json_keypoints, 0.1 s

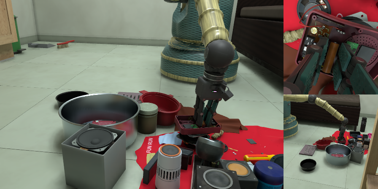R 970 -104 101, -12 -7 -99, 30 -95 4, 21. Camera 1698 -249 449, -93 -9 -35, -11 99 2
{"arm": {"points": [983.9, -95.0, 219.7, 964.0, -84.6, 100.1, 976.2, -123.3, 101.6]}}

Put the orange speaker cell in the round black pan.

{"arm": {"points": [984.0, -95.0, 220.5, 966.0, -90.9, 101.1, 974.3, -117.2, 102.1]}}
